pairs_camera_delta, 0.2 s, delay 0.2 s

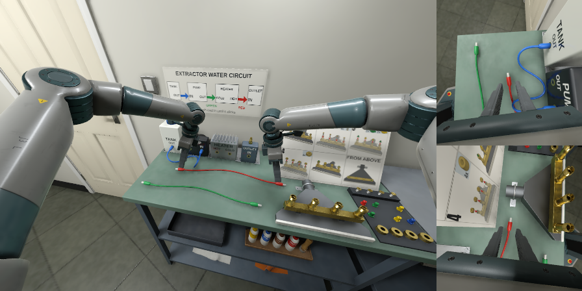R 255 128 627, 28 82 49, -25 56 -79, 36. L -169 79 698, -29 77 57, 10 -57 82, 36. Camera 522, 0 -82 -57

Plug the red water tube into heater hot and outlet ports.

R: position x=+4 y=+13 z=+7 rotation rx=-0.5 ry=+0.8 rz=+0.6 grip=-3 | L: position x=-4 y=+12 z=+9 rotation rx=+0.4 ry=-0.1 rz=+0.0 grip=-3
